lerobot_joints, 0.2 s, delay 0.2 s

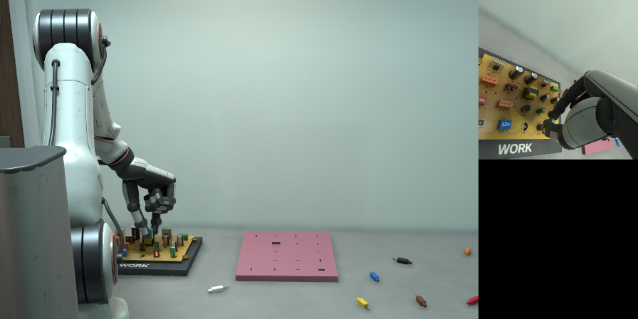R joints -16 25 101 -60 52 55, 671 67 102, -15 -18 -97, 90 -43 -6, 0, tips 32 50 177, 30 79 176, 8 57 91, -14 53 83, -30 54 77. Torso joints 488. Base. Camera -658 -344 593, 96 14 -23, 13 -99 -3
{"j1.pos": -16.4, "j2.pos": 25.4, "j3.pos": 100.9, "j4.pos": -60.5, "j5.pos": 51.9, "j6.pos": 55.5, "grip.pos": 0, "thumb_x.pos": 32.0, "thumb_y.pos": 50.0, "thumb_z.pos": 177.2, "index_x.pos": 29.7, "index_y.pos": 79.2, "index_z.pos": 176.3, "middle_x.pos": 7.6, "middle_y.pos": 57.1, "middle_z.pos": 90.8, "ring_x.pos": -14.0, "ring_y.pos": 53.4, "ring_z.pos": 83.4, "little_x.pos": -30.4, "little_y.pos": 53.8, "little_z.pos": 76.8, "t1.pos": 487.5, "forward.pos": 0.0, "left.pos": 0.0, "turn_left.pos": 0.0}

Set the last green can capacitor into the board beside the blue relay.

{"j1.pos": -18.8, "j2.pos": 28.4, "j3.pos": 101.3, "j4.pos": -61.2, "j5.pos": 50.4, "j6.pos": 60.2, "grip.pos": 0, "thumb_x.pos": 32.1, "thumb_y.pos": 57.3, "thumb_z.pos": 174.6, "index_x.pos": 30.0, "index_y.pos": 73.6, "index_z.pos": 174.5, "middle_x.pos": 7.6, "middle_y.pos": 57.1, "middle_z.pos": 91.2, "ring_x.pos": -14.4, "ring_y.pos": 53.7, "ring_z.pos": 83.4, "little_x.pos": -29.5, "little_y.pos": 53.9, "little_z.pos": 77.0, "t1.pos": 487.6, "forward.pos": 0.0, "left.pos": 0.0, "turn_left.pos": 0.0}
